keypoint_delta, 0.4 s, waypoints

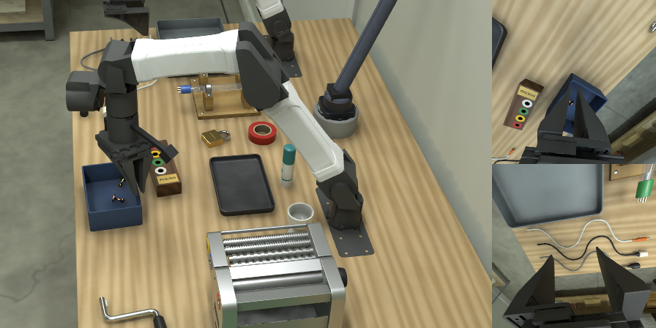R -195 992 1694, -3 100 2, 22 2 -97, 75. L -152 1021 1142, 2 99 -12, -81 -5 -58, 13. Camera 1110, 3 64 77, 100 -5 0

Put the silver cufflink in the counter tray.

L474516535495496486507493459
